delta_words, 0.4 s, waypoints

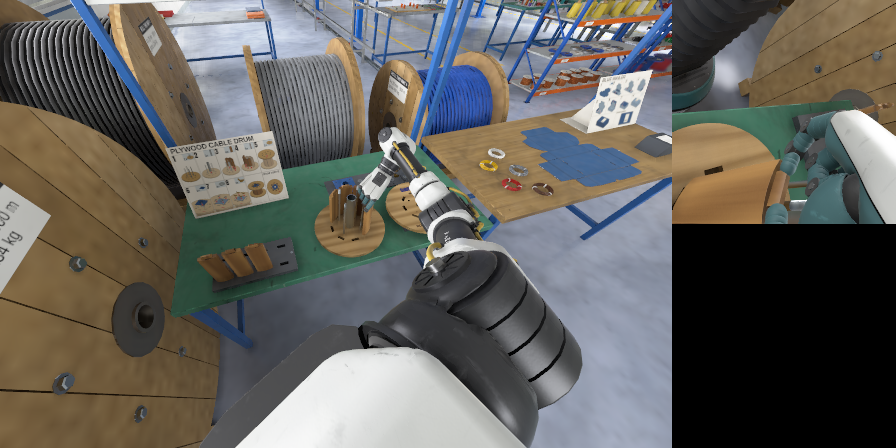R 114 589 560, -23 96 14, -55 -1 -83, 15, tips 18 26 108, 21 65 109, 6 45 62, -10 43 56, -22 42 51. Base. Head -41 51. Camera 1546, 0 78 63, 100 0 0

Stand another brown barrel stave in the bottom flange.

R down 9 away 1 tipleft 1 close 15t502515493i500484491m500500500r500500500l500500500 B500500500
